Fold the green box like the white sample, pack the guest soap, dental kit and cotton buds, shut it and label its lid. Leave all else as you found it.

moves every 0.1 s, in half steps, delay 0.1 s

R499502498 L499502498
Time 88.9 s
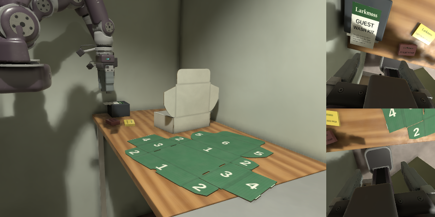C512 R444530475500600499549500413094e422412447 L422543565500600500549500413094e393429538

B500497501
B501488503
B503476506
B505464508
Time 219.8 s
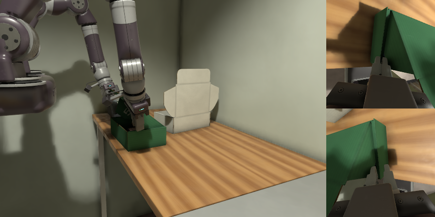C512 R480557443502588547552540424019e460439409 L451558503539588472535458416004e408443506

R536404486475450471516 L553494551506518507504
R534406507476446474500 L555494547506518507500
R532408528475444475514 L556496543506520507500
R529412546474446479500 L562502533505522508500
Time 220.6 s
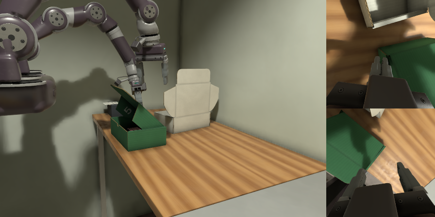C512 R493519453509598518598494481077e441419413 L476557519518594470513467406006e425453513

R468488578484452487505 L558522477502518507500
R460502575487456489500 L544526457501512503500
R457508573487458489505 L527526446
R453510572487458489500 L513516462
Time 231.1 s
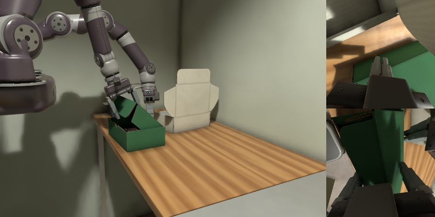C512 R466553474536593507582465545088e431438441 L487565497509595470504469405006e436462500

R499504502497500514500
R496514500495498528493
R494524498494498536500
R490540492492496542500
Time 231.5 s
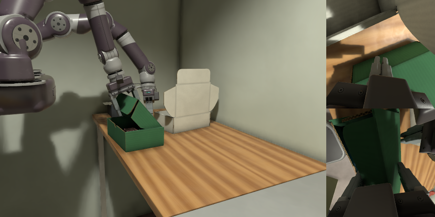C512 R467551475530595508584470545080e434435441 L487565497509595470504469405006e436462500

R484550487491496539500
R484552481490500532497
R487536484489502528500
R485524490492500527518 L500498500
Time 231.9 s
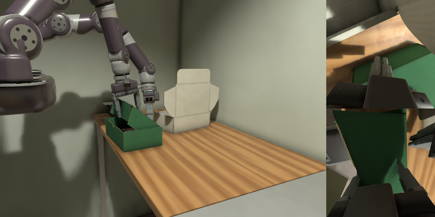C512 R466556475511599508587487547076e442437443 L487565497509595469504469405006e436463500

R479524488492500525500 L503498508
R476522489493500523500 L507494520
R478524489492500521500 L497472542
R482524491493500517500 L485454556
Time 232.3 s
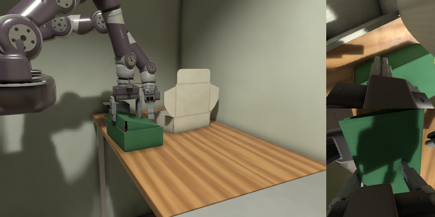C512 R463560473496600503588502547094e446441445 L488564499509595469504469405006e436463501

R490518494496500511500 L487464540
hold
L500500500
hold
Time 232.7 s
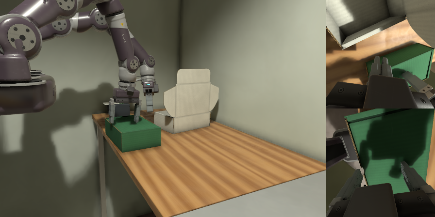C512 R461562472489599500588509547094e448444446 L486557507509595469504469405006e433459505

L492502503502498501500
R506506500 L464498527518482505500
R517506507497502501500 L434490554534466507500
R522506511 L418486567540460503500
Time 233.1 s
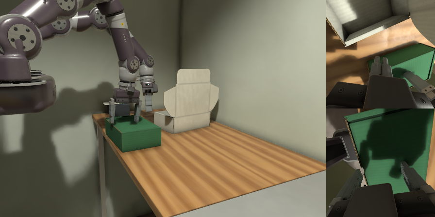C512 R462562473489599500588510547094e448444446 L483557510509596475509474404006e431456505

R522504511 L417486571537460499500
R515492506 L417488571533458493500
R510480495499500502472 L415490570527458487500
R527472470501500496500 L415492566518456481500
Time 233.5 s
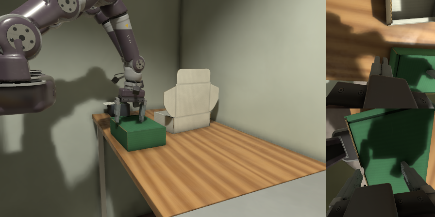C512 R466562475489599500588510546094e450446446 L466554525513599503538498408006e421443505

R548474442503500493462 L416494566511454478500
R555480436505502493500e512482470 L427498560506458479500e466476543
R548484443502502494500 L440500550502464479500
R544484448502500494472 L444502549498466478509
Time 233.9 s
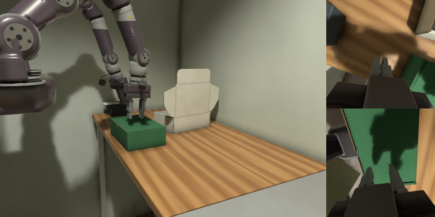C512 R475556466492600502588506546038e453440438 L450553538525595518565497424006e412436510

R548482442503500493500 L438502555494458472500
R556478434503502493500 L427502560490450466511
R541486449502502494500 L426504559485446462500
R518496477 L428508558482446459507
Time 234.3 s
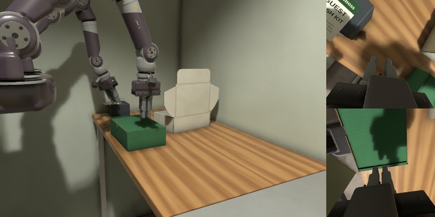C512 R486552454496600505589501546010e457436428 L437553550538590523582479447023e403436522

L430510559478448457500
L433510556478450457507
L436510555477454455500
L437512553478456453507
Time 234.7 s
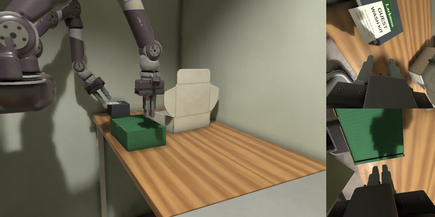C512 R488551451497600505589500545010e458435426 L422555562555579527584447486037e386442537

L434514554476458450500
L437516553477462448500
L455512534484474464500
L482506512495490485500
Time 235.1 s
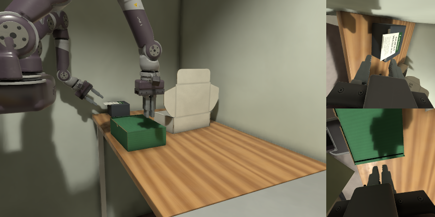C512 R488551451498600505589500545010e458435426 L408558574572561533558421520044e366455548

L497500501501498498500
hold
hold
R498500499
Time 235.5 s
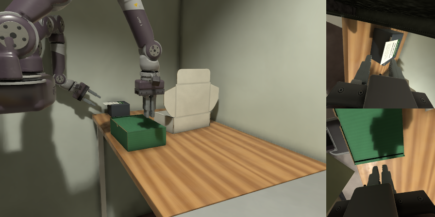C512 R488551451498600505589500545010e458435426 L406558576574557535552418525044e362457549

hold
hold
R501500498
hold
hold
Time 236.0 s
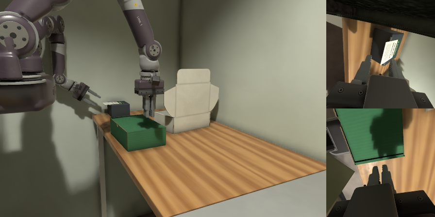C512 R488551451498600505589500545010e457435426 L406558576574558535552418525044e362457549

hold
L528510511500502500500
L553516523500504500500
L555514524
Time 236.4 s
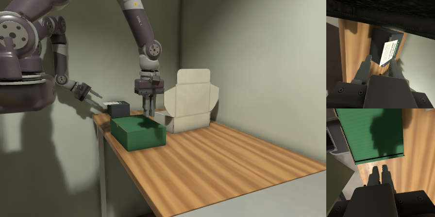C512 R488551451498600505589500545010e457435426 L410559577574558534552418525044e365458549

L541508516
L522504509
hold
hold
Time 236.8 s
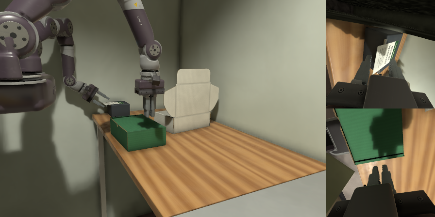C512 R488551451498600505589500545010e457435426 L417561581574558534552418524044e372460550

L498500499500500500460
L499500497500500500460
L499500497500500500462
hold
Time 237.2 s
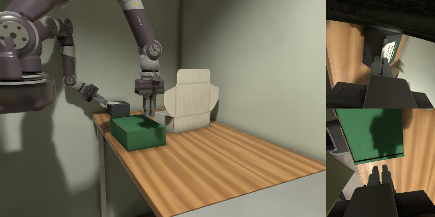C512 R488551451498600505589500545010e457435426 L418560581575557534552418524003e372460550

L493510495
L491488495
L486456492
L476422489
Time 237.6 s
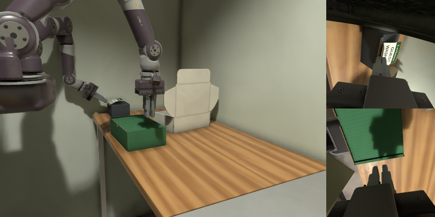C512 R488551451498600505589500545010e457435426 L417557581575557534552418524000e372459549

L470412484
L479442488500500500500
L491480495
hold
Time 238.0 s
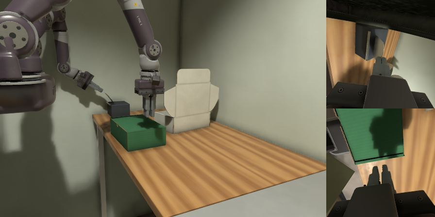C512 R488551451498600505589500545010e457435426 L412543578574557534552418524000e368444542

hold
L525498458500516511500
L549496418501532520500
L562496402500538522500
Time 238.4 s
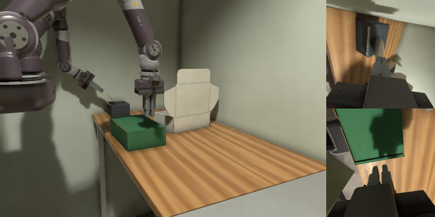C512 R488551451498600505589500545010e457435426 L416542573574561529558421520000e369442541

L562498402498540521500
R498502499 L560500401497542518500
L558498400498542516500
L558498400497544514500
